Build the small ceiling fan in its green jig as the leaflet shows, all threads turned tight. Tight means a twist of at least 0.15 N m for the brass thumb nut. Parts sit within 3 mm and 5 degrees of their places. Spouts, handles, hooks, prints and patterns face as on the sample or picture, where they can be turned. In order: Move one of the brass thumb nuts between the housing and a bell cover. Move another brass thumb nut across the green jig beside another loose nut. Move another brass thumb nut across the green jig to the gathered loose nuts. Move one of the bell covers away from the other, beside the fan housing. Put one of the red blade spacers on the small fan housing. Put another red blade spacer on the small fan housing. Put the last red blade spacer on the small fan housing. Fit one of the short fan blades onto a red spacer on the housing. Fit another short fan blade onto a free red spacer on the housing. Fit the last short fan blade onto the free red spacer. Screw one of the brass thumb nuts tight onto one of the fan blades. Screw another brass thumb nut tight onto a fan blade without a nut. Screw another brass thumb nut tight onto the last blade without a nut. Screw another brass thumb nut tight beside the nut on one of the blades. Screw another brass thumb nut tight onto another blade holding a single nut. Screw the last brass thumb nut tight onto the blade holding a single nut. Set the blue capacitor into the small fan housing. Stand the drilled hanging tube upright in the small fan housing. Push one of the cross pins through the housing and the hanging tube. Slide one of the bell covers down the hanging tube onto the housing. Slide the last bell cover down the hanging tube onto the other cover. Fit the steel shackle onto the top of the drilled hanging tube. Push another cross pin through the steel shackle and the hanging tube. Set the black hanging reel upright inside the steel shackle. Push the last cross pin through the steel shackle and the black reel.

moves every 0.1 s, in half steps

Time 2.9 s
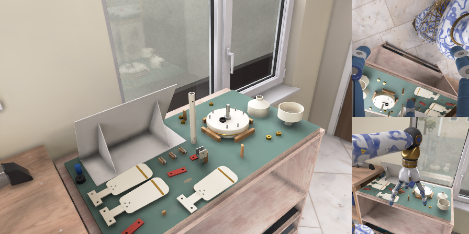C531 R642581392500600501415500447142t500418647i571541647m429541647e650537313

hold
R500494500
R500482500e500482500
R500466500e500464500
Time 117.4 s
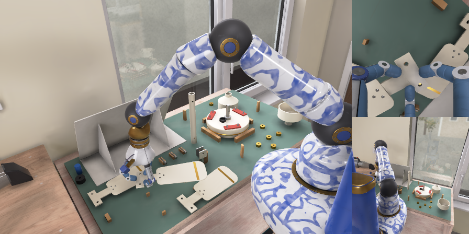C531 R458657413490599498441496580032t500475632i521512633m479511632e527544401

R583486567501538496500
R583486567501536496500
R583486567501538496500
R583486567501538496500
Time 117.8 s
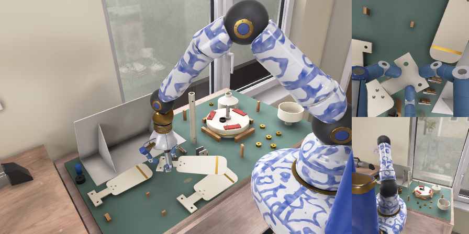C531 R479654430491600501469496595032t500475632i521512633m479511632e536536405

R583486567501538496500
R583486567501536496500
R583486567501536498500
R582488566501538498500
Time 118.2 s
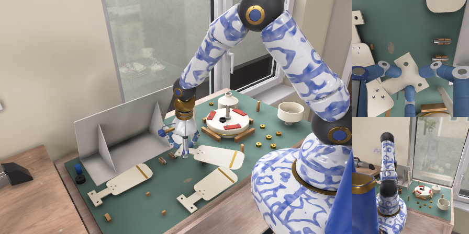C531 R497652444492600504496496600032t500475632i521512633m479511632e544530408

R581488566503538499500
R582486566503538499500
R583486567501538498500
R582488566501536498500
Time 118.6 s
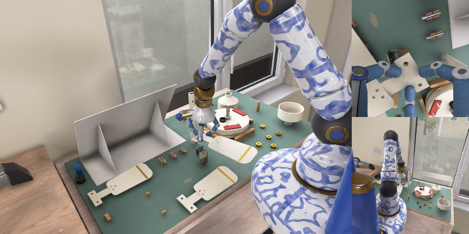C531 R512649457493600507521495598032t500475632i521512633m479511632e551526412

R581488566503536499500
R580488565503538499500
R580488565502538501500
R575490566502536501500
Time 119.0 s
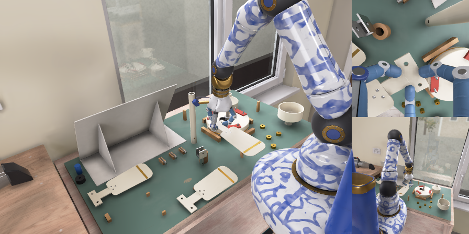C531 R532647473495599510550494587032t500475632i521512633m479511632e557525416

R570492564502538501500
R563494563503538499500
R555500558503536499500
R545506550502534501500t500508495i488492493m512496493
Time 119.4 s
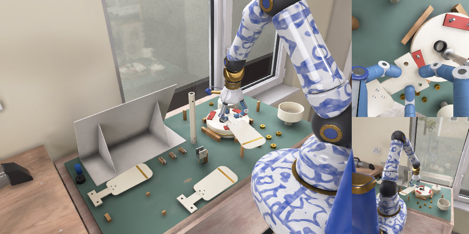C531 R545646486498599512571493570032t500475632i521512633m479511632e559526422

R534514539502530501500
R522524526502524501500
R510536513502514501500
R503544503
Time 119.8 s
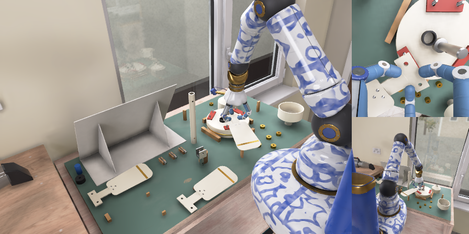C531 R549653491499599514581493558032t500475632i521512633m479511632e558530427

R501540498
R501530498
R499516497
hold
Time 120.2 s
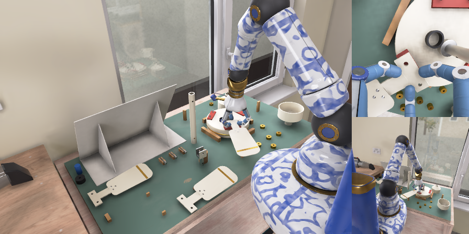C531 R549658490499599514581493558032t500475632i521512633m479511632e556533431

hold
hold
R500502500496500499500
R502504501494500498500
R502508501494500498500
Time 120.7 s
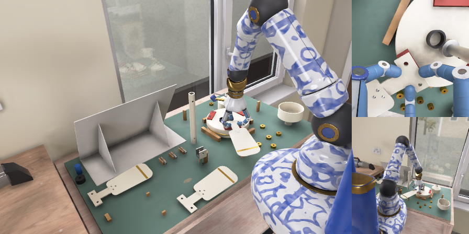C531 R549659490500599512581493559032t500475632i521512633m479511632e555534432

R500508500
R500510500
R500510500
R500510500
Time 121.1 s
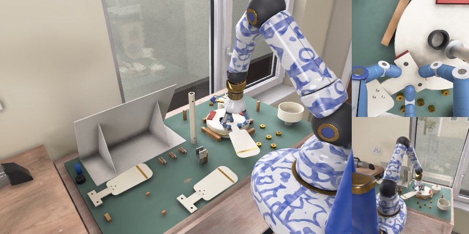C531 R549661490500599511581494559032t500475632i521512633m479511632e555535433

R500508500
R500508500
R500510500m513497493
R500508500
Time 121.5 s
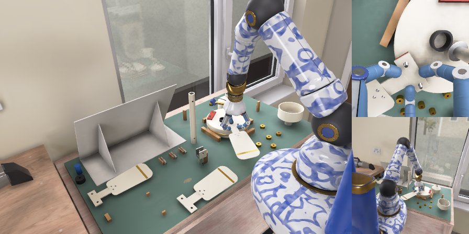C531 R549663490500599511581494559032t500476632i521512633m480511632e554536435

hold
R500498500
hold
hold
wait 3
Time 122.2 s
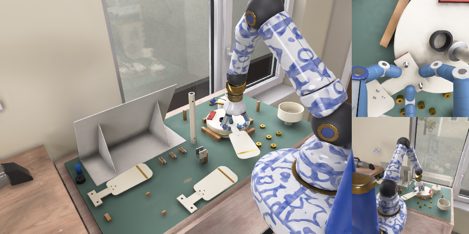C531 R549663491500599511581494559032t500476632i521511633m480511632e554536435

R501500498t500505498i493496497m507498497
Rt500501500i499499500m501500500
R500498500t500499500i501500500m499500500
Rt500498499i502501500m499501499
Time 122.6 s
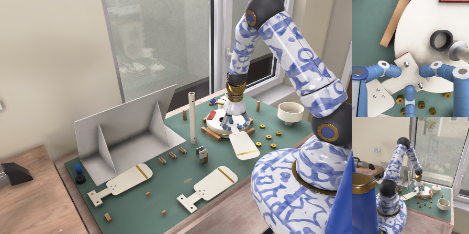C531 R549663490500599511581494559033t500475633i521512633m479511633e554536435

Rt500497499i502501500m498501499
Ri503502500m497502499
Rt500497500i503502500m497502500
Rt500499500
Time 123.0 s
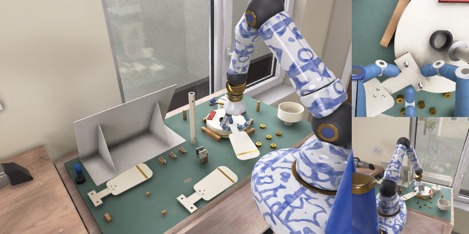C531 R549663490500599511581494559039t500472632i524513633m476513632e554536435

Ri501501500
Rt500500501
hold
hold
Rm500501500
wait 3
R500482500
R499466497
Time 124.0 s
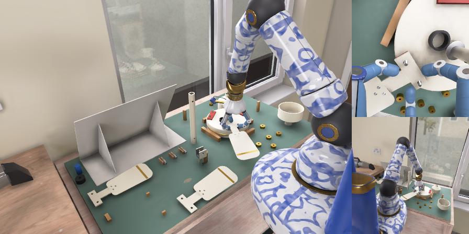C531 R549661491500599511581494559041t500471633i525514633m476514632e554536434

R492458482499500502500
R482460465497500503500
R464470443496498505500
R454484424496498505500
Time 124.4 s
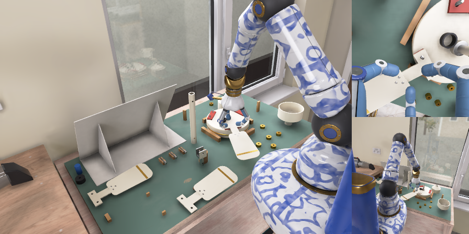C531 R543654481497600509580497559041t500471633i525514633m476514632e556530426

R450492414496498505500
R448496409
R447498411497498503500
R447500411494498504500m499500501
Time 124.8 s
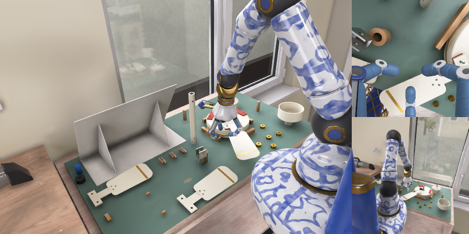C531 R533653464495600507580500560041t500471633i525514633m476514632e555525415

R449502411494500504500
R449504411496500505500t500499500i501501500
R449504411496498505500
R449504411496498505500m499501500
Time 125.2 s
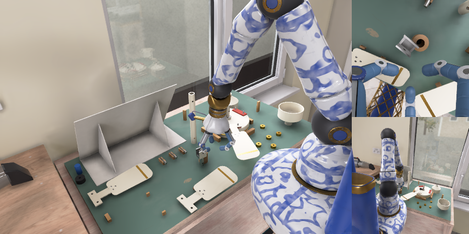C531 R521654442491599504579505561043t500470633i526515633m475514633e554523406

R447506411496498505500
R446508412496498505500t500499500
R447510411496498505500
R448512413496498505500t500499500i501501500m499500500
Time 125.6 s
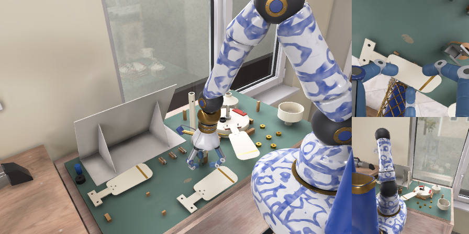C531 R509656423488599502578509562045t500470633i526515633m474515633e550524398

R451514416496498505500
R453516422496500505500
R459516430496500505500
R463520441496498505500t500499500
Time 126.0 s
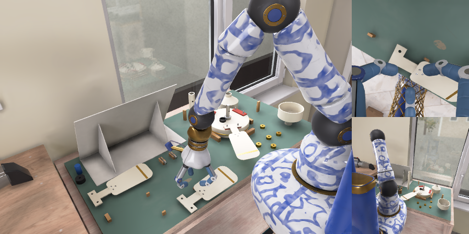C531 R499659407485599499578512562046t500469633i527516633m473515633e545526391

R473526455
R482530469497498503500
R491528484
R497524497
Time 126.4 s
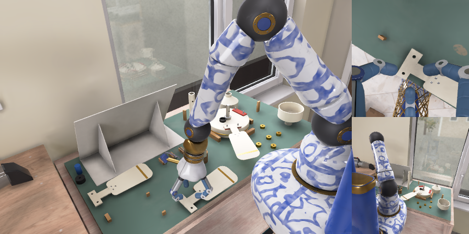C531 R496666401483599498577514563047t500468633i527516633m473515633e540530391

R500514500
hold
hold
hold
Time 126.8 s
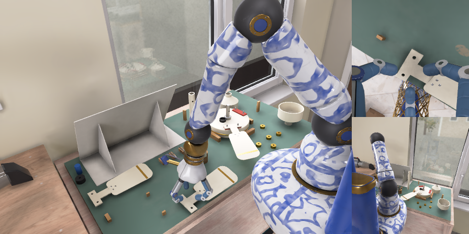C531 R496667401483599498577515563047t500468633i527516633m473515633e539531392

R500512500
R500524500
R499532502
R499532502
